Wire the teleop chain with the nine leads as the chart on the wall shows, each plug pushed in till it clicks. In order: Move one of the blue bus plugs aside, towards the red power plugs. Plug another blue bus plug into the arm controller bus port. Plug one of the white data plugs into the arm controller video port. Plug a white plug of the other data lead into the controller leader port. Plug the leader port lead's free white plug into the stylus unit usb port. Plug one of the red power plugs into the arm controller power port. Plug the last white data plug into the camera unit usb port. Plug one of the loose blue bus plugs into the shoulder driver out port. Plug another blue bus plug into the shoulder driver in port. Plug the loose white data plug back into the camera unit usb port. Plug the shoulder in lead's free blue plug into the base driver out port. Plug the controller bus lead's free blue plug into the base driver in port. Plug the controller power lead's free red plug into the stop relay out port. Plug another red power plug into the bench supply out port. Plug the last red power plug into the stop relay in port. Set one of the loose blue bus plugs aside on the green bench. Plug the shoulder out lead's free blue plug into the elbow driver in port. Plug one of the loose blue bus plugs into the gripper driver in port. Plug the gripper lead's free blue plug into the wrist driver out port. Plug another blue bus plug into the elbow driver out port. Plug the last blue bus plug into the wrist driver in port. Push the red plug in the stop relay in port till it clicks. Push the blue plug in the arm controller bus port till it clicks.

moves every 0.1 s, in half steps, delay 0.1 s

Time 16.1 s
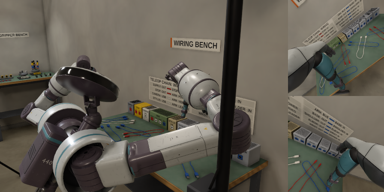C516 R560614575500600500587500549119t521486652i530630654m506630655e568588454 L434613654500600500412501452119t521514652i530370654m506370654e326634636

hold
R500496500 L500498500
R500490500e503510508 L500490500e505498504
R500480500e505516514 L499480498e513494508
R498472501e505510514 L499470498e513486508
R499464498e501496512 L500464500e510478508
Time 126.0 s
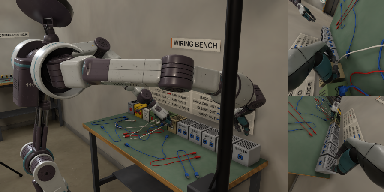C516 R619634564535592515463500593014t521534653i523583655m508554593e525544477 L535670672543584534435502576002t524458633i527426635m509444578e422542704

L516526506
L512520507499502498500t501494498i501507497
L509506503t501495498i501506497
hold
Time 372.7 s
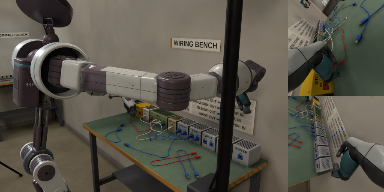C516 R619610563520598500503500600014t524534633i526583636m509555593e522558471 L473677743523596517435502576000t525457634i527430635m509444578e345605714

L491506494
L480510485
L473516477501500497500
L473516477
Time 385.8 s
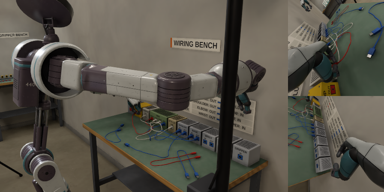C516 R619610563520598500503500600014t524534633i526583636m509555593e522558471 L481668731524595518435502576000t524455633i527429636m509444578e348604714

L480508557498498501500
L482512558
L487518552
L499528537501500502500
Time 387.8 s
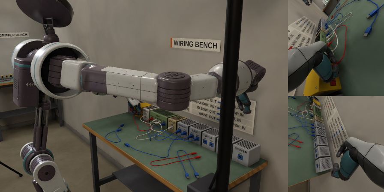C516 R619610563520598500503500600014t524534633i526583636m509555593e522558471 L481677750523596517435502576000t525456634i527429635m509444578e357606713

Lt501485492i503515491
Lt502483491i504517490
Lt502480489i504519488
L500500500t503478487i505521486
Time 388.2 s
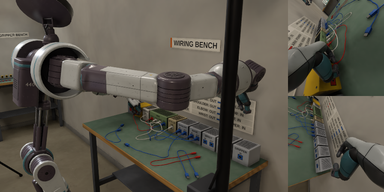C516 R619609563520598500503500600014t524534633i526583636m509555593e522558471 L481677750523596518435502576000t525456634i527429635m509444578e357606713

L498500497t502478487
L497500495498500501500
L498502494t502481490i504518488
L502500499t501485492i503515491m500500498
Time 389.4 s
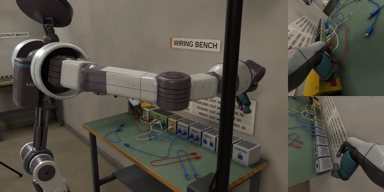C516 R619609564520598500503500600014t524534633i526583636m509555593e522557471 L482677750522596517435502576000t526456634i530430635m509444578e358606713

L503498501t502478488i503520487
L503496505501504497500t503477487i505521486
L505496504502506496500
L506494506508504490500t502477487
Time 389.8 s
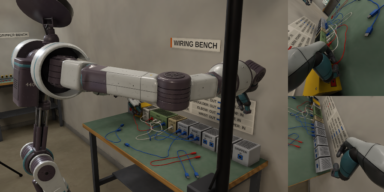C516 R619610563520598500503500600014t524534633i526583636m509555593e522558471 L482677749523596517435502576000t525456634i527429635m509444578e358606713

L509494506513504484500
L508494509515504480500
L511492512515504480500
L511492512515504480500
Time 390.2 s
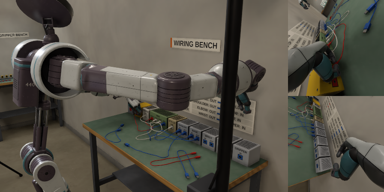C516 R619609563520598500503500600014t524534633i526583636m509555593e522558471 L483677750531592523438502579000t528455634i527429635m509444578e354608713

L513494513515504480500
L515494514512502485500
L518494517506500491500t497478485i504520487
L521494517
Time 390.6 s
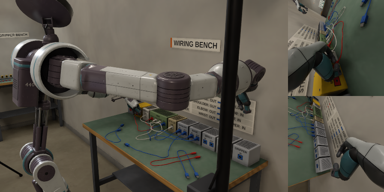C516 R619609563520598500503499600014t524534633i526583636m509555593e522558471 L484676751542586530441501580000t532455634i527429635m509444578e349610711

L521496517
L520496515
hold
hold
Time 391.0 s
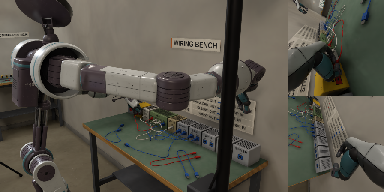C516 R619609563520598500503500600014t524534633i526583636m509555593e522557471 L485676752543585531441501580000t533455634i528429635m508444578e350610711

hold
L516496513500504500500
L516496516500512500500
L516496516499516498500
L516496516501516497500
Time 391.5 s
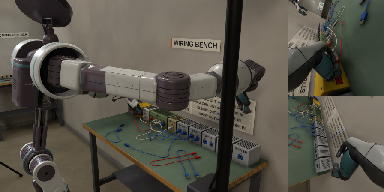C516 R619609563520598500503500600014t524534633i526583636m509555593e522557471 L485676752545585529444501583000t533455634i528429635m509444578e352610711

L516496516502514499500
L516496513500510500500
L516496513
L516496513
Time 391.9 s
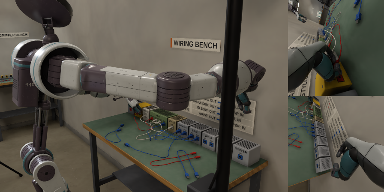C516 R619609563520598500503500600014t524534633i526583636m509555593e522557471 L486676753549584524454502589000t533455634i528429635m508444578e356610711

L517496515
hold
hold
L510496508t495479487i503520488
L502496503t495481489i503518490
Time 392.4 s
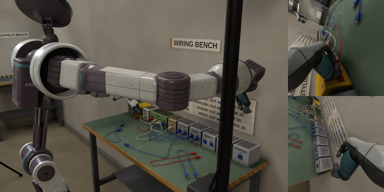C516 R619609563520598500503499600014t524534633i526583636m509555593e522558471 L486676753549584524454502589000t533455634i528429635m508443578e356610711

L497496499t494483490i502516491
L495496496t494484490i503515491
L495496496i502515491
L498496494t496485491i498514492
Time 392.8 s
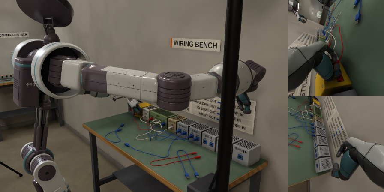C516 R620610564520598500503500600014t524534633i526583636m509555593e522557471 L485676753548584524453502588000t531455634i532430636m509444578e354610711

Li498513492
hold
Lt499485491
hold
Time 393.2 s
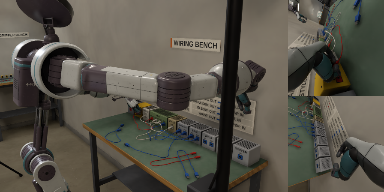C516 R619610564520598500503500600014t524534633i526583636m509555593e522558471 L485676752548584524453502588000t528456635i527429636m509444578e354610711

L500500500500500500500
hold
hold
hold
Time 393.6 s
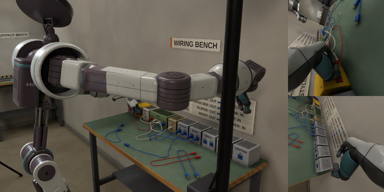C516 R619610563520598500503500600014t524534633i526583636m509555593e522557471 L485676752548585524453502588000t528456634i527429636m509444578e354610711

Lt500488493i502510494
L500496500t500495498i501504498
L500492500t500501500i500499500
hold
Lt500501500i500499500
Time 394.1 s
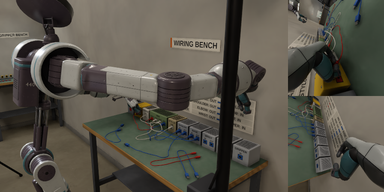C516 R619610564520598500503500600014t524534633i526583636m509555593e522558471 L485676752548585524453502588000t529456634i527429636m509444578e354610711

Lt500502500i500499500
Lt500503500i500497500
Lt499506500i499494500m500501504
Lt497508499i499492499m500502508
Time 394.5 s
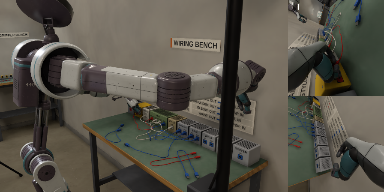C516 R619610563520598500503500600014t524534633i526583636m509555593e522558471 L485676752548585524453502588004t528459634i527426636m509444578e354610711

Lt497508501i499493499m500502509
L500498500t496507501m500501509
Lt496505499m500500506
Lt496503498m500500504
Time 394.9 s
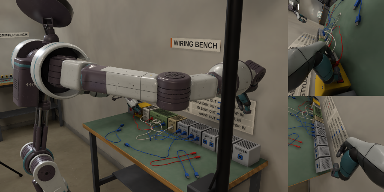C516 R619610563520598500503500600014t524534633i526583636m509555593e522558471 L484676752548585524453502588014t526467635i526418635m509446590e354610711

Lt496502498
L501498502502502499500t496502500
L492486496t496502500
L483470485502504499500t496501500
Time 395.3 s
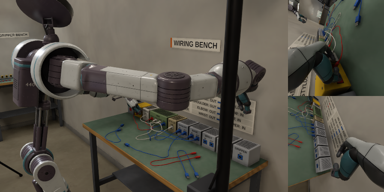C516 R619610563520598500503500600014t524534633i526583636m509555593e522558471 L484676752548584524453502588015t525468632i526418635m509446592e353610711

L473458470
L470460453500504500500t501498501
L493468432498504501500t502498501
L525476413498504504500t502498501
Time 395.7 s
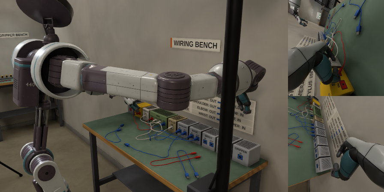C516 R619610564520598500503500600014t524534633i526583636m509555593e522558471 L479668744549584524454501589015t522468633i526418635m509446592e344607713

L555486395496504505500
L568490384496504505500
L574492377494504506500
L574490377496504505500
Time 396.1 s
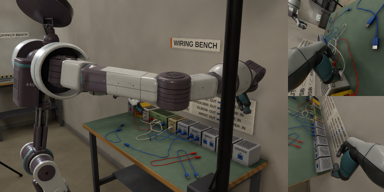C516 R619610563520598500503500600014t524534633i526583636m509555593e522558471 L490665723546586521457501590014t524466633i526418635m509446592e347607713

L572488379497504507500
L571492377497504507500
L572490379496506505500
L572494379496506505500
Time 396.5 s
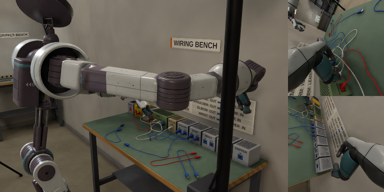C516 R619609564520598500503500600014t524534633i526583636m509555593e522558471 L505663698543588518459501591014t524466633i526418635m509446592e361610710

L574494377496504505500
L573496376497504507500
L571498377497504507500
L572500379497504507500
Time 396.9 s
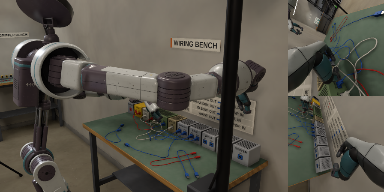C516 R619610564520598500503500600014t524534633i526583636m509555593e522558471 L521663673539591515462501592014t524466633i526418635m509446592e379614705

L572502379498504504500
L574504377498504504500
L571506377499504506500
L572506379497504507500
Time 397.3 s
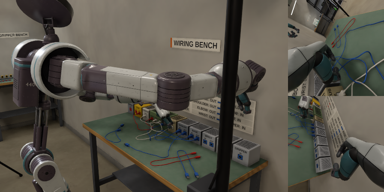C516 R619610564520598500503500600014t524534633i526583636m509555593e522558471 L536664648536593512464501593014t524466633i526418635m509446592e399616695

L572506379496504505500
L572508379498504504500
L572506379498504504500
L570506382499504506500
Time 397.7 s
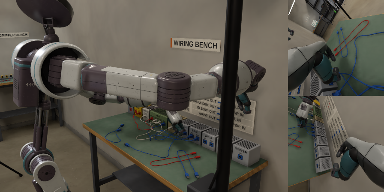C516 R619610564520598500503500600014t524534633i526583636m509555593e522558471 L551665623532594510467501594014t524466633i526418635m509446592e419616679

L562506395
L551504412499502503500
L538504438498502501500e547476456
L525502459e535468481
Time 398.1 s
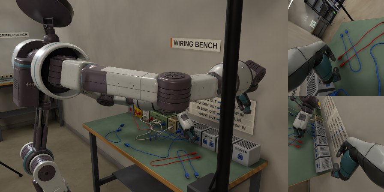C516 R619610563520598500503500600014t524534633i526583636m509555593e522558471 L563667602528596508469501595014t524466633i526418635m509446592e436614662

L512502482e519476497
hold
hold
hold
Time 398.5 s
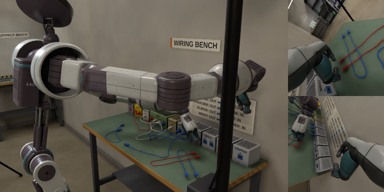C516 R619610564520598500503500600014t524534633i526583636m509555593e522557471 L565667599529596508469501595014t524466633i526418635m509446592e441609659

L503520501e503496501
L504540499498498501500e507490500
L506554501e508490497
L504550502500498500500e508492497
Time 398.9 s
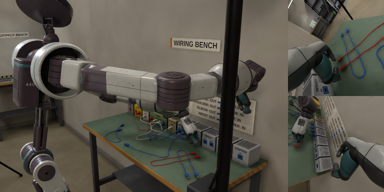C516 R619610563520598500503500600014t524534633i526583636m509555593e522557471 L566672598528596507469502595014t524466633i526418635m509446592e441608659

L501544502500498500500e506490498
L500534500e507488500
L500518500e506490501
L500508500
